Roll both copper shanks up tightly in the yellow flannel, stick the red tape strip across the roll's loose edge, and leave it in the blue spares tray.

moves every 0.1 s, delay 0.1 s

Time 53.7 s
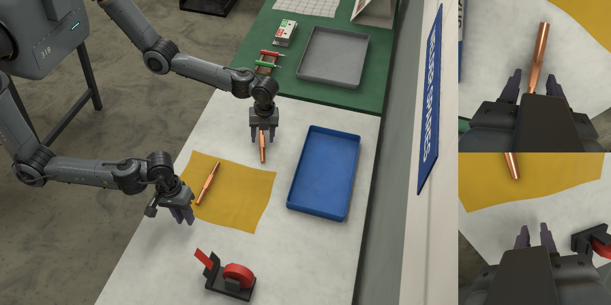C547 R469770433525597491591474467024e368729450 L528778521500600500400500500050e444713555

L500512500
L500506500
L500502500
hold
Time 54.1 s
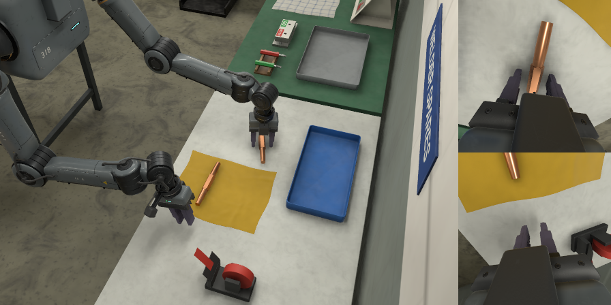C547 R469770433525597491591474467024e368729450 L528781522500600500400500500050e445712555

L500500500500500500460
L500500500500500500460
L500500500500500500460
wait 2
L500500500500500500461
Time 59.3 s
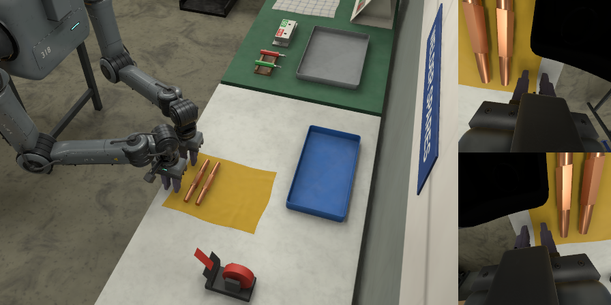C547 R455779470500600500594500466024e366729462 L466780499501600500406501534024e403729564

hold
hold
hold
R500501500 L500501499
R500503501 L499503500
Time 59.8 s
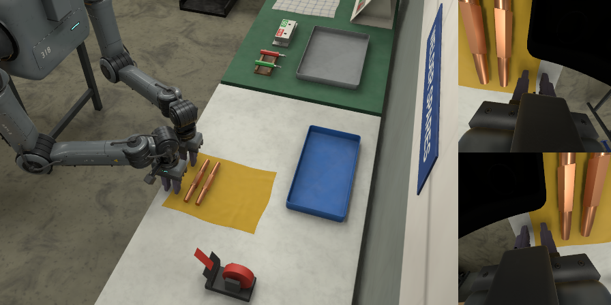C547 R455780470500600500594500466024e366729461 L466780499501600500406501534024e403729564

R500505500 L499504501
R500505500 L499505501
R500505500 L500505500
R500505500 L500505500
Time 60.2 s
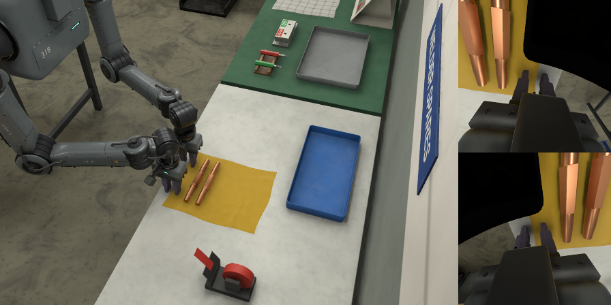C547 R455781470500600500594500466024e366729461 L465782499501600500406501534024e403729565

R499500500 L499500500
L499500501
hold
hold
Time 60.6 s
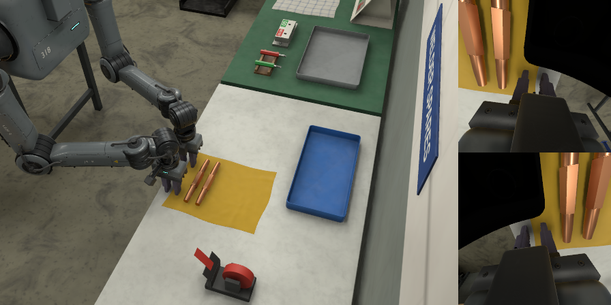C547 R455781470500600500594500466024e366729461 L465782499501600500406501534024e403729565

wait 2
R500501500 L500501500
R500502500500500501476 L500502500500500501476
R502503499 L502503499
R505503498 L505503498
R506503497 L506503498
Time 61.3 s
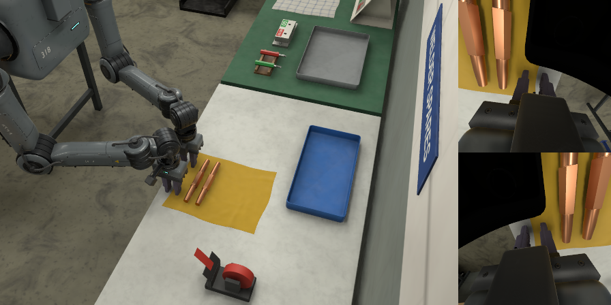C547 R456781470500600500594500466023e367729461 L466782499500600500406500534024e404729563

R505503498 L505503499
R501503499 L502503500501500500500
R499503500
hold
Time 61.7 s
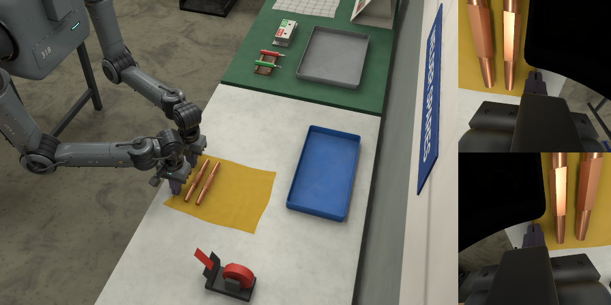C547 R458781469500600500594500466001e369729461 L468782498501600500406500534002e405729562

hold
R495502501 L496501503
R491500502 L491500504
R484499505500500500500 L484499507500500501500
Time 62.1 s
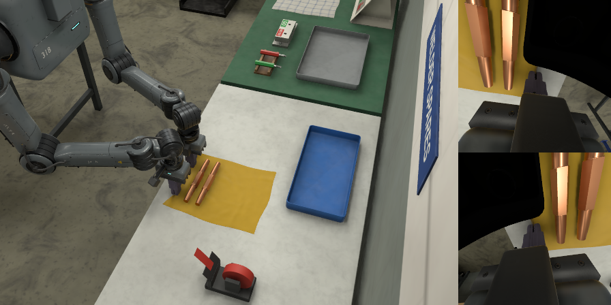C547 R457781469500600500594500466001e368729461 L468781498500600500406500534002e405729563

R479499507 L480498509
R475499509 L476499510
R474499509 L474499510
R474500508 L474499510
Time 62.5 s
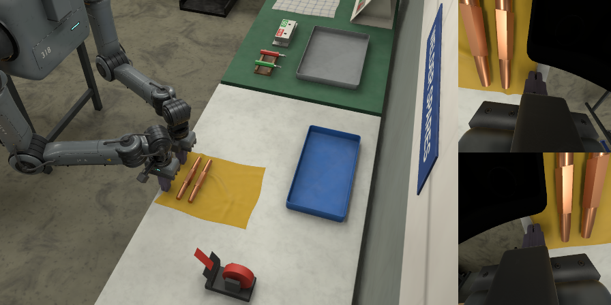C547 R446781473500600500594500466001e358730462 L457781502500600500406500534002e397730569

R476500508500500500500 L476500509
R481500506 L482500508
R487500504 L489500505
R494500502 L495500503
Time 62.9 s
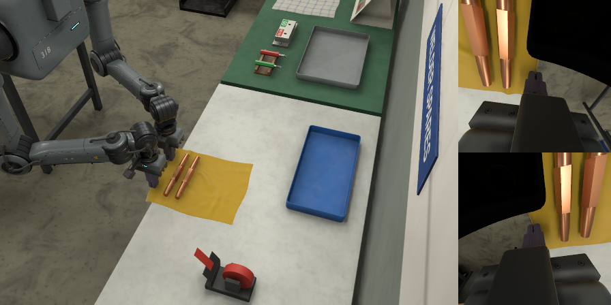C547 R438780476500600500594500466001e350730461 L449780505500600500406500534002e391730574

hold
hold
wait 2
R503498498 L504498499
R507495497 L507495498
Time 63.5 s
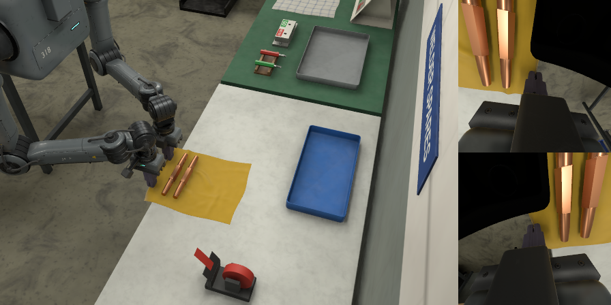C547 R438780476500600500594500466001e350730461 L449780505500600500406500534002e391730574

R513491495 L512491496
R516488494 L516488495
R517486493 L518486494
R516485493 L517485494
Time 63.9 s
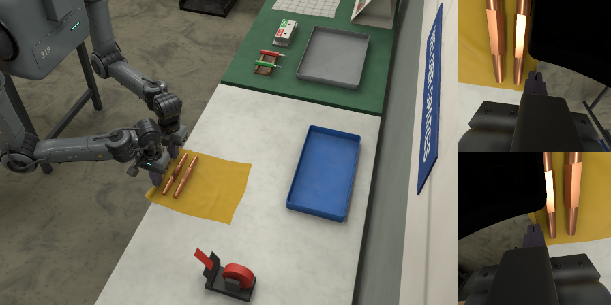C547 R444775474500600500594500466001e356730464 L455775503499600500406499534002e395730569

R516485494 L516485495
R516487494 L517487495
R518491493 L518491494
R519495492 L519495493
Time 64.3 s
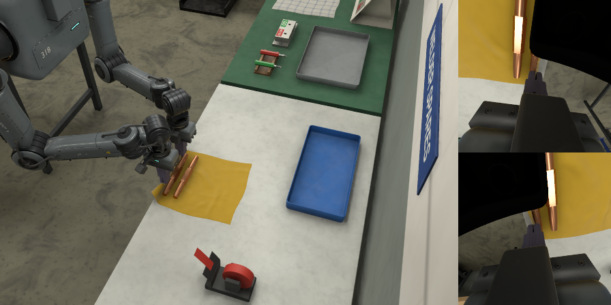C547 R451770472500600501594500466001e361729465 L461770501499600500406499534002e398729565

R519500492 L519501493
R518506493 L518507494
R515511494 L515511495
R512513495 L512513496
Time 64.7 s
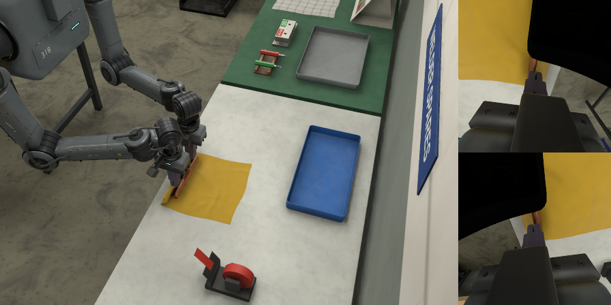C547 R460772468500600501594500466001e371728464 L470772498499600500406499534002e406728559

R508511496 L508511497
R504508497499500500523 L505507499500500499522
R502504498 L503503500
hold
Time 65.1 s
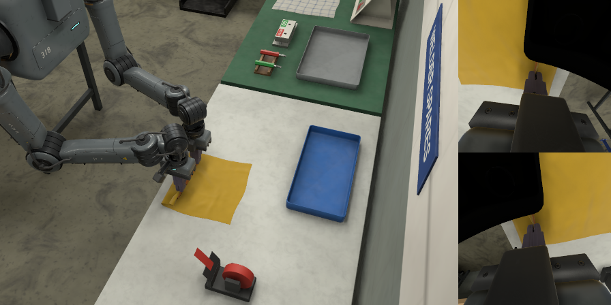C547 R462775467500600500594500466002e373728462 L472775497500600500406500534002e408728559

R500501500 L500501500
hold
hold
hold
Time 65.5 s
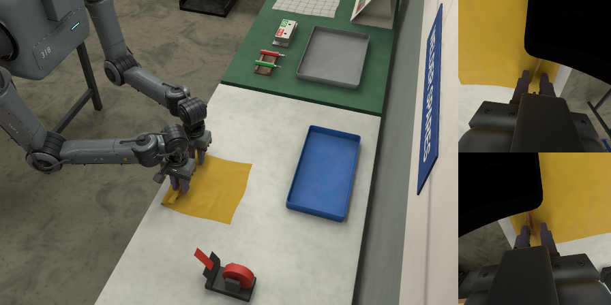C547 R462775467500600500594500466024e373728462 L473775497500600500406500534024e408728559

hold
hold
R504499498 L504499498
R511498496 L511498496
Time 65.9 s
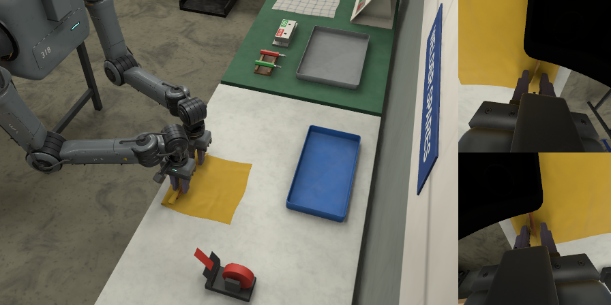C547 R462775467500600500594500466024e373728462 L473776497500600500406500534024e408728559

R522495492 L522495491
R532493487 L532493487
R541493484 L540493484
R545495483 L545495483
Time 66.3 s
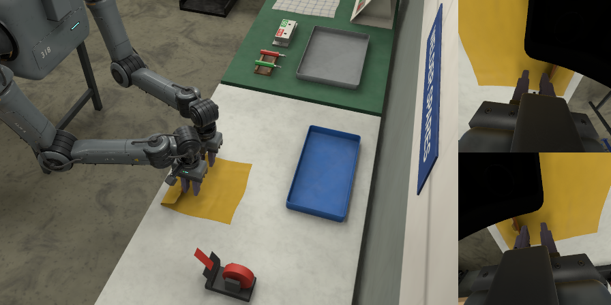C547 R473773463500600500594500466024e382725461 L484774492500600500406500534024e415725554

R546500483 L546500483
R545505483 L545505484
R542510484 L542511485
R538515486 L537515486
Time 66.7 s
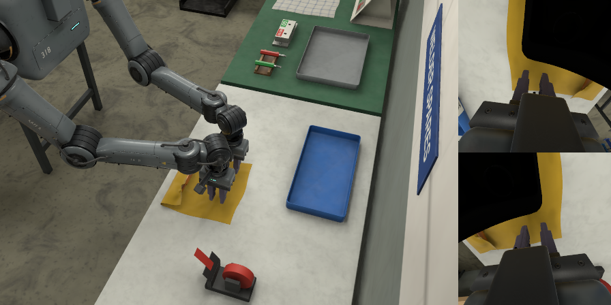C547 R496775455499600500594501466024e407712454 L506775484500600500406499534024e437712542

R525517491 L524517491
R513517495 L512516496
R503513499 L503513499
R500507500 L501507500
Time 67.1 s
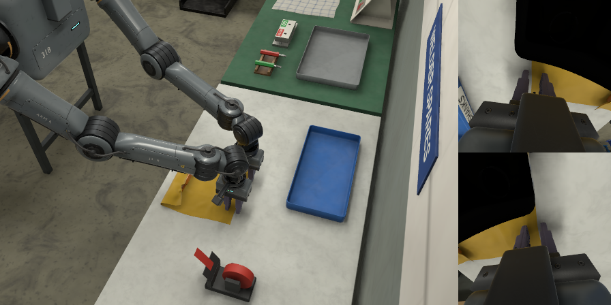C547 R503781452499600500594500466024e417703452 L513782482500600500406500534024e446704537

hold
hold
R498504500500501499476 L498504502500499500476
hold
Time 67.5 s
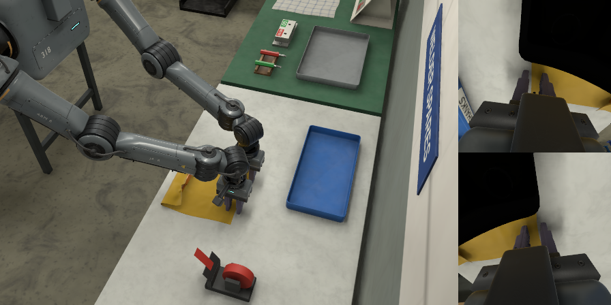C547 R504781452500600500594500466024e416703452 L514782482500600500406500534024e446703537

R498504500500500500500 L498504501500500500500
hold
hold
hold
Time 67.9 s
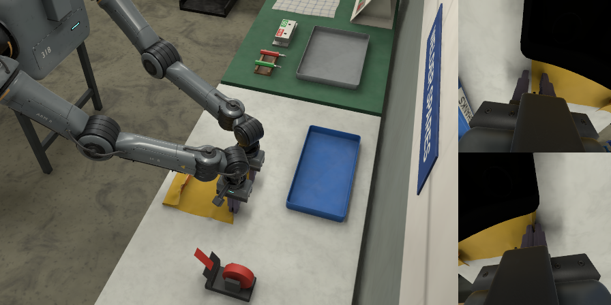C547 R504781452500600500594500466002e417703452 L514782481500600500406500534024e446703537

hold
L498504502
hold
hold
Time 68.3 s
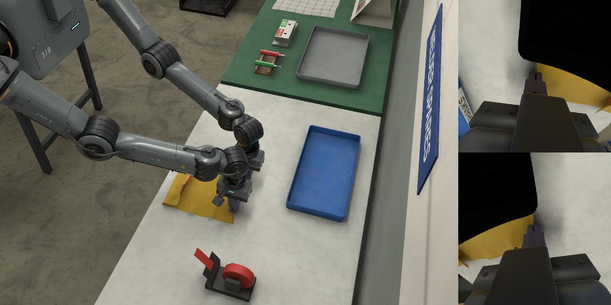C547 R504781452500600500594500466002e417703452 L514782481500600500406500534002e446704537

L498504502
R495504501 L495504503
R493504502 L493504504
R490504503 L491504505
R490504503 L491504504
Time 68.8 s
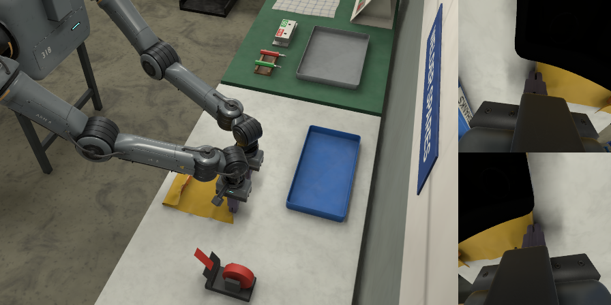C547 R503781453501600500594499466002e414706452 L513781482500600500406500534002e444706539

R493504502 L493504503
R495504501
hold
hold
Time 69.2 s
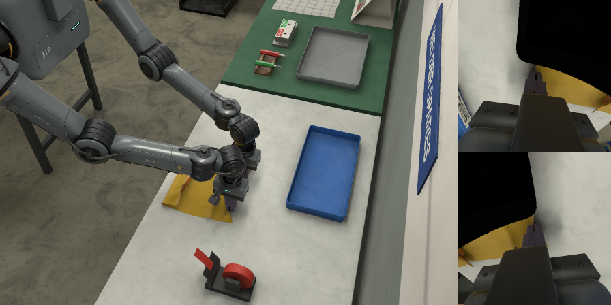C547 R501781453501600500594499466002e413707452 L511782482500600500406501534002e443707539

R493497502500500500500 L493497504500500500500
R487489504499500499500 L487489506500500499500
R480479507499500497500 L481478508499500497500
R475471509498500495500 L475471509498500495500
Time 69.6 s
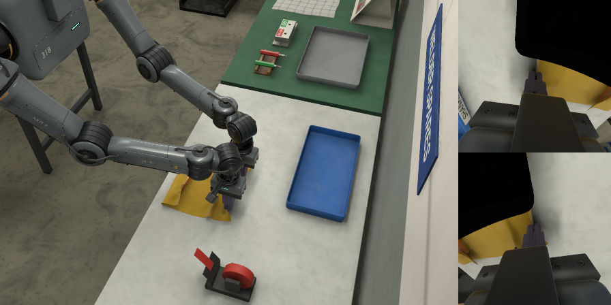C547 R498778454502600499594498466002e405714453 L508778484502600499406502534002e436714543

R468471511497500494500 L468472512498500494500
R462476514497500493500 L462476514498500494500
R460479515498500493500 L460479515498500493500
R459481515498500493500 L459481516498500492500
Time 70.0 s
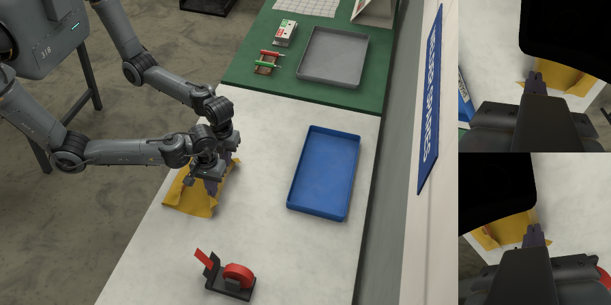C547 R483766460513599495593486466002e385724457 L493766489512599496407513533002e420724555

R458483515497500493500 L458483516497500492500
R457486515497500493500 L457487516497500493500
R456492516497500493500 L456493516498500494500e483505547
R456497516497500493500 L456498516498500494500e492500553
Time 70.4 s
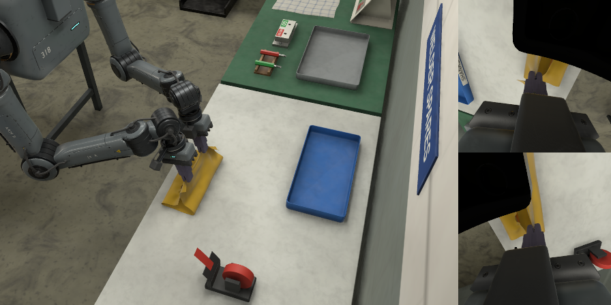C547 R467759465523597492591476467002e369729454 L477759495523597492409524533002e410729568

R456500516498500494500 L456501516497500493500e500495555
R456502517498500494500 L456503516497500493500e512490554
R457504517498500494500e482485441 L457505516498500495500e524484549
R459508515499500495500 L460509514498500496500e531481539
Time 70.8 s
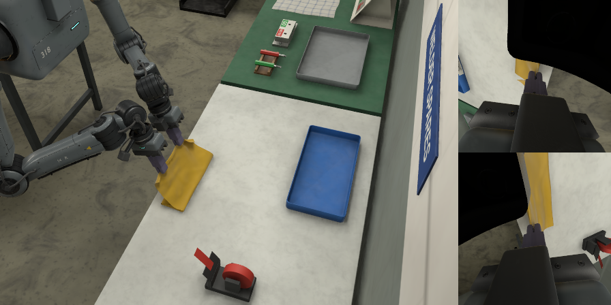C547 R445759474534593487588464468002e352725430 L454759503534593488412536531002e415724597

R465516512 L467518512e527483525
R471525510500500501500 L474526511500500501500e517489514
R477529509501500503500 L479529508501500504500e506495507
R481529506502500504500 L483528507502500505500
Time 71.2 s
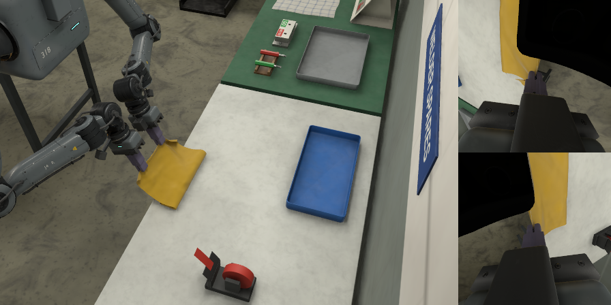C547 R430767478536592487587461469002e355719415 L441768508536593487413538531002e424719605

R484526505502500504500 L485526506502500504500
R486523505501500504500 L486521505501500504500
R490517504501500503500 L492514504
R493511503501500502524 L494509502501500502524
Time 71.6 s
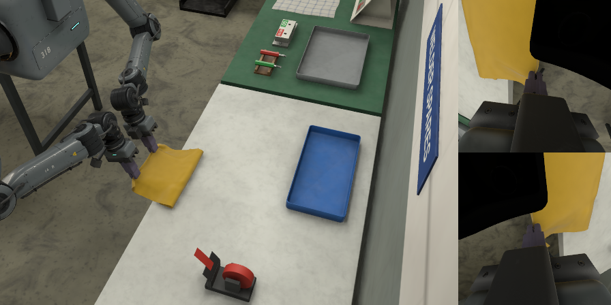C547 R424777480531594488589467468002e355718414 L435777510530595489411532532002e422719606

R496505501 L498504501
R499501499
hold
hold
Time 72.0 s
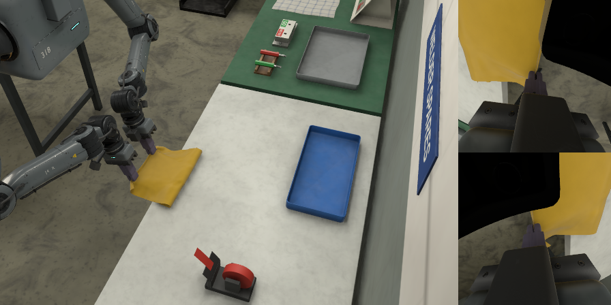C547 R422780481530595489589468467002e355718414 L434780510529595490410530532002e421719606

hold
hold
hold
hold
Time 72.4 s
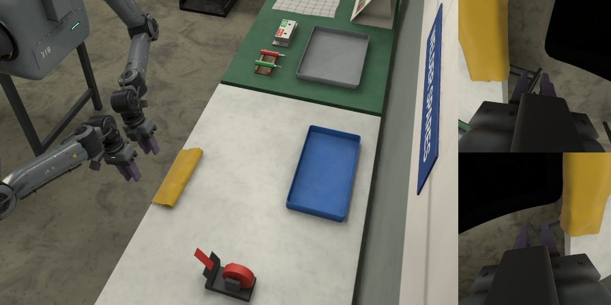C547 R422780481530595489589468467026e355718414 L434780510529595490410530532026e421719606

hold
R500499500 L500499500
R500494499 L500494499499500499500
R500488495500500499496 L502489497499500498540
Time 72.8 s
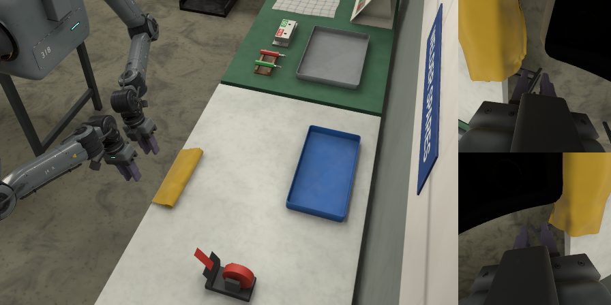C547 R422779481530595489589468467026e354718414 L434779510529595490410531532026e422719606

R503485484 L512485490500500499540
R508485472499500499500 L522485481500500501540
R512488462 L528489475501500502540
R517491457500500500500 L534492472502500503540
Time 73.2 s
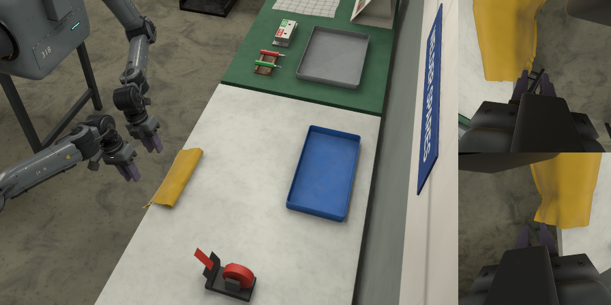C547 R425773472531595489589467468022e341718417 L440773505529595489410531532030e413724598

R522493456501500501500e462515555 L537495469503500505531
R525495457500500503500e483518569 L534498468503500508500
R531496462500500504500 L529499469504500511500
R539497467501500504500 L524500472504500511500
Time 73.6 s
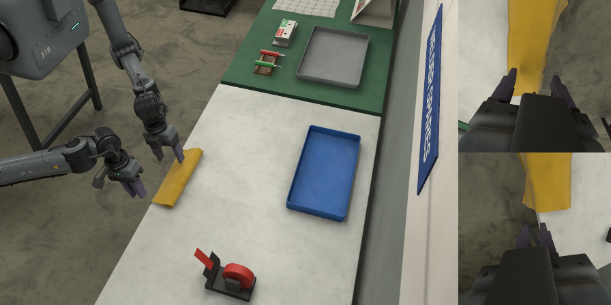C547 R433771455528596490590471467022e331724439 L454771493521598493408522533068e406729579

R543498469501500505500 L515500480503500508500
R543498472502500506500 L507500490502500504500
R542498474502500505500
R540498475502500505500
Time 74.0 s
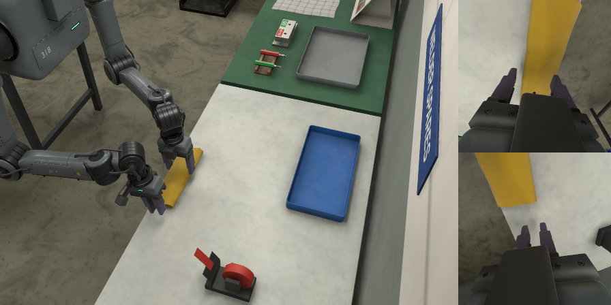C547 R452770440519598494592480467022e358730458 L461772484508600497406508534068e407728560

R532498479501500504500
R522498487500500502500
R510499494500500501500
R503500498
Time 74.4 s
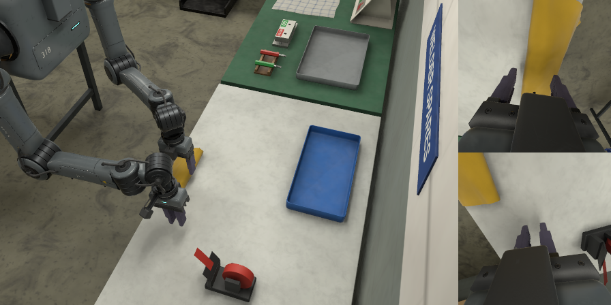C547 R465769432514599495593486467022e372728455 L461771484508600497406508533068e407728560

hold
hold
hold
hold
L501504500501500502500
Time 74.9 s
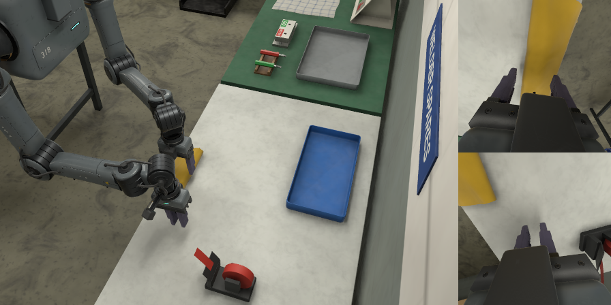C547 R465770432514599495593486467022e372728455 L461771484508600497406508533068e407728560

L501508500502500505500
L500513499502500505500
L500516499501500505500
L500516500501500503500
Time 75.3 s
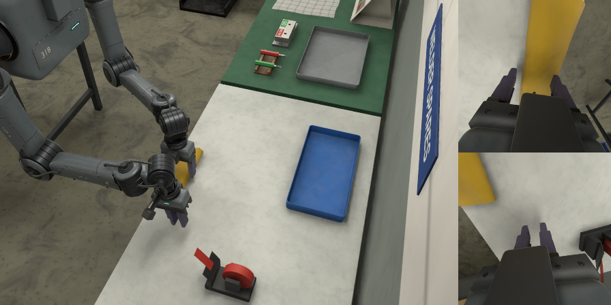C547 R465770432514599495593486467022e372728455 L461776484502600500406502534068e407728557

L500513500
L501509501
L501505500
L500502500
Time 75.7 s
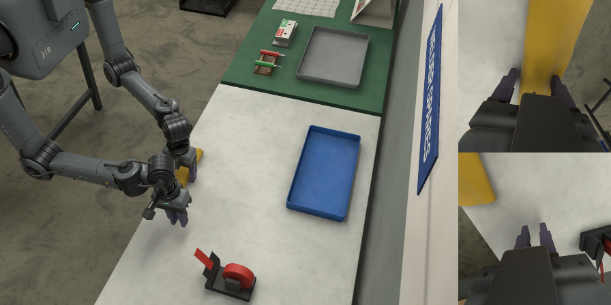C547 R465770432514599495593486467022e372728455 L461781484500600500406500534068e408727556

hold
L500501500500500500497
L500501500
hold
